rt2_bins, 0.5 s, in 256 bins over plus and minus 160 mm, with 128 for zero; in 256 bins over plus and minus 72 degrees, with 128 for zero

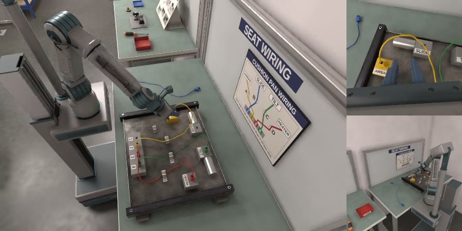R 501 -270 188, 64 15 -76, 25 -97 2, 24. Base. Camera 324 -874 918, 17 62 -77, 96 -27 0

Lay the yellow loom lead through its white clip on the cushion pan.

0 152 81 122 118 166 146 200 128 128 128
